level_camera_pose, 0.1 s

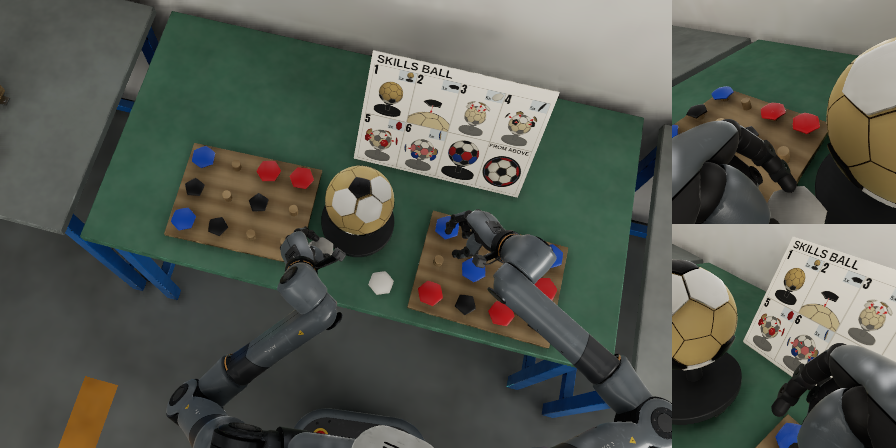R 256 1365 432, -42 91 -7, -10 3 99, 21, tips 17 20 123, 26 71 124, 6 44 74, -13 40 66. L -38 1409 428, 42 88 20, 62 -12 -78, 20, tips 17 -21 123, 26 -71 125, 6 -45 66, -13 -42 58. Base. Camera 2334, 0 95 33, 100 0 0
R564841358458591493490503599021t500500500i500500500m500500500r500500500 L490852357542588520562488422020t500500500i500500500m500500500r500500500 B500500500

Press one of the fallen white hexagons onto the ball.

R558849355458591493493504600024t500498500i500504501m500500501 L486839363550585515555481419005t501493499i500507499m500500499r500500499
